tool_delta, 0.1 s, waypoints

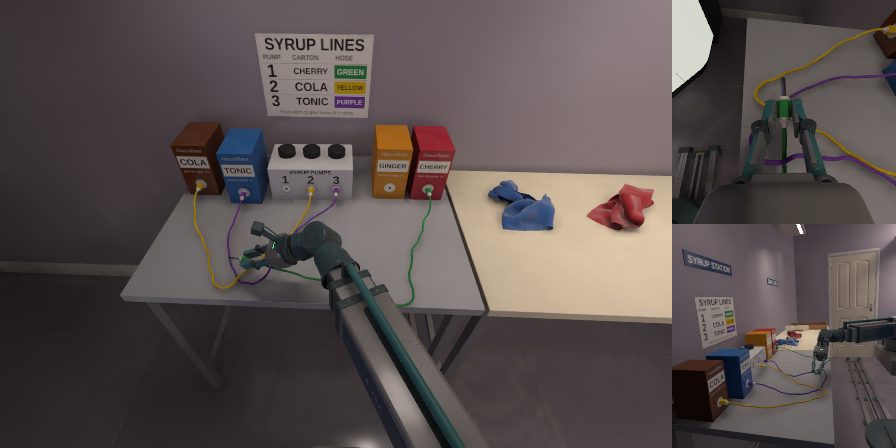R -223 618 503, -84 51 19, 11 -17 98, 19. Base. Head 2 44. Camera 1523, 0 70 72, 100 0 0

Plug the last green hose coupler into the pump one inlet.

R525547479464521509481 B500499500 E504500
